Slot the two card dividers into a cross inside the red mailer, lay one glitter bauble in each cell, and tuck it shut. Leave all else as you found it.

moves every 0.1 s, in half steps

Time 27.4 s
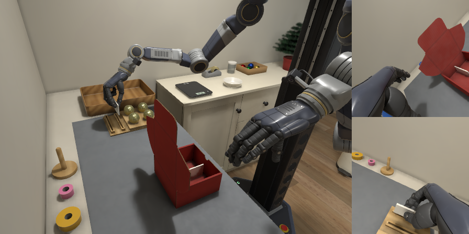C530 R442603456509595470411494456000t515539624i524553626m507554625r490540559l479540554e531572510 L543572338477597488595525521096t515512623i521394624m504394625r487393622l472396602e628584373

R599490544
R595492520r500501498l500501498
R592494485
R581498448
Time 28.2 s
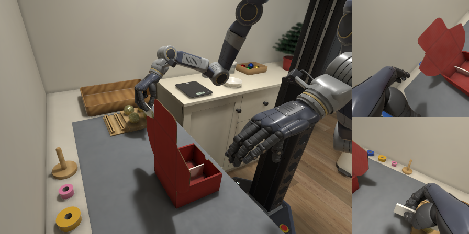C530 R475601441509595470411494455000t515539624i524553626m507554625r490542556l478541551e555585505 L543572338477597488595525521096t515512623i521394624m504394625r487393622l472396602e628584373

R553498410e497502487
R553498410
R551500409
R551498409
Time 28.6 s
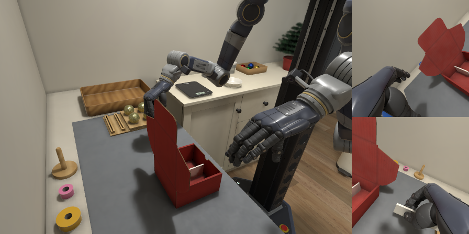C530 R486601421510595470411495455000t515539624i524553626m507554625r490542556l478541551e554585501 L543572338477597488595525521096t515512623i521394624m504394625r487393622l472396602e628584373

R551498409
R551500409
R553500410
R552498412e459482460
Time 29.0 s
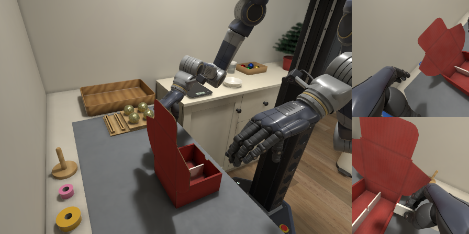C530 R498601400510595470411495455000t515539624i524553626m507554625r490542556l478541551e548584494 L543572338477597488595525521096t515512623i521394624m504394625r487393622l472396602e628584373

R550498411
R550500411
R553500410
R546502420
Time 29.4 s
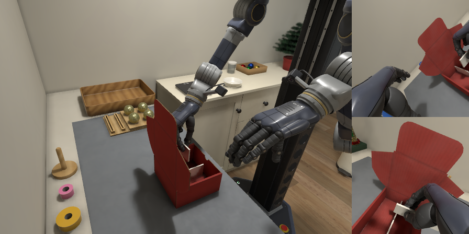C530 R509602380510595470411495455000t515539624i524553626m507554625r490542556l478541551e540579482 L543572338477597488595525521096t515512623i521394624m504394625r487393622l472396602e628584373

R536504435
R522504460
R509500487
hold
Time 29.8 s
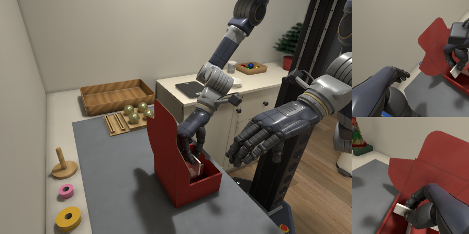C530 R514603370509595470411495455000t515539624i524553626m507554625r490542556l478541551e539576474 L543572338477597488595525521096t515512623i521394624m504394625r487393622l472396602e628584373

hold
hold
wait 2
R500500504
hold
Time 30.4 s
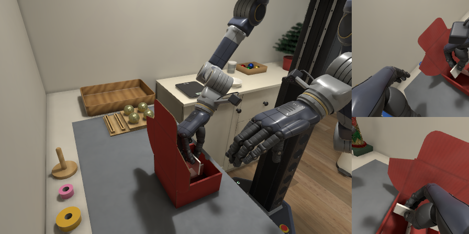C530 R514603370510595470411495455000t515539624i524553626m507554625r490542556l478541551e539576474 L543572338477597488595525521096t515512623i521394624m504394625r487393622l472396602e628584373

hold
R501502503
R501518503502504501500
R504536502503506499500t502509497m499496499r500501500e503500499
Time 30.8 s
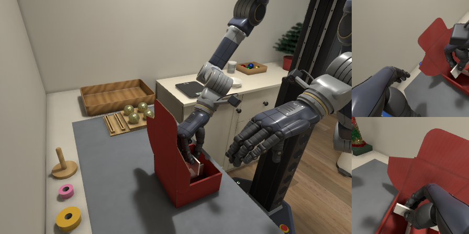C530 R514604370509595470410495456000t515539624i524553626m507554625r490542556l478541551e539576474 L543572338477597488595525521096t515512623i521394624m504394625r487393622l472396602e628584373

R504538502
R499532502500502500500
R501518503
hold
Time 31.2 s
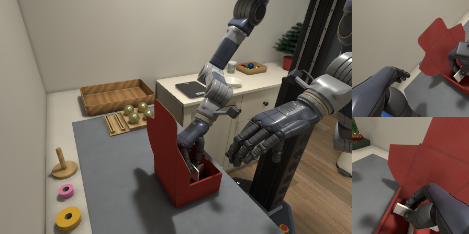C530 R514611370509595471410496457000t515539624i524553626m506554626r490543556l478541551e540577475 L543572338477597488595525521096t515512623i521394624m504394625r487393622l472396602e628584373

R501498503
hold
R501500503
R501504503498500504500
R501508503500500504500
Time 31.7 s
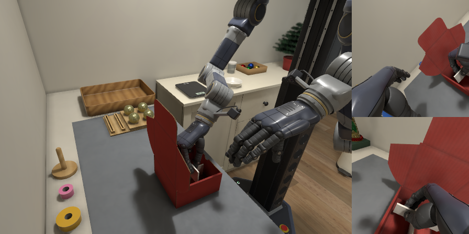C530 R514612370507595470410494457000t515539624i524553626m506554626r490543556l478541551e541577475 L543572338477597488595525521096t515512623i521394624m504394625r487393622l472396602e628584373

R501512503
R502514501499500502500
R501518503
R501520503
